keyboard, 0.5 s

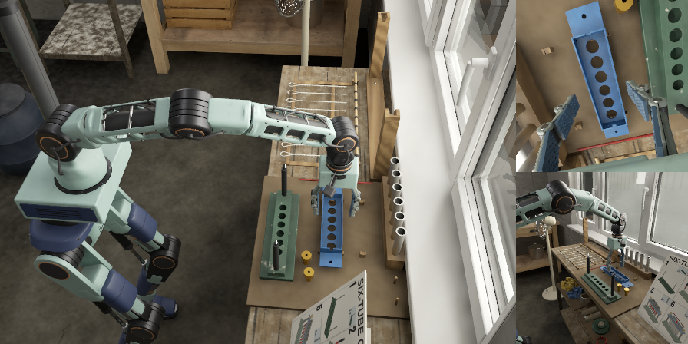R 162 1124 869, 1 100 0, -99 1 11, 84. Base. Camera 2017, -3 74 67, 100 4 0

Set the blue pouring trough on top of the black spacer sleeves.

> a1 f33 s2
